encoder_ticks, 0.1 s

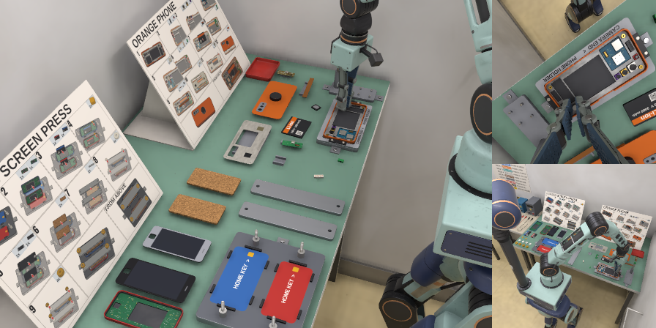R joints 56 40 14 105 -17 35 -12, 373 -349 37, 1 -2 -100, 33 94 -2, 9. Torso joints 400. Base. Camera 177 984 933, 25 -72 -64, -94 -34 2
2689,2503,2211,3248,1856,2452,1911,9,400,0,0,2048

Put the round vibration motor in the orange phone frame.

2689,2504,2211,3248,1856,2452,1911,13,400,0,0,2048
